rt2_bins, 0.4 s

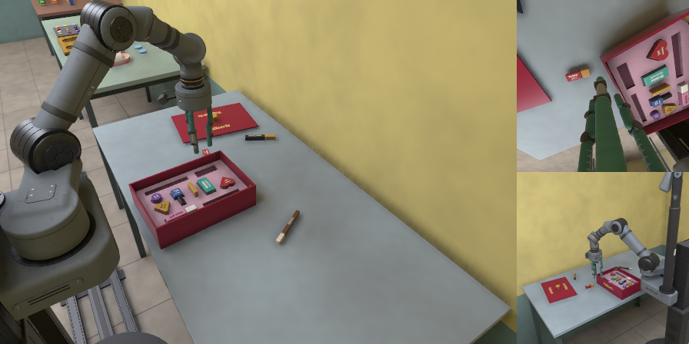R 490 284 110, -1 -2 -100, 28 -96 1, 48. Base. Camera 152 -615 755, 41 66 -63, 85 -53 0

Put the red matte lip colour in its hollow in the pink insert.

0 152 161 98 129 129 134 160 128 128 128
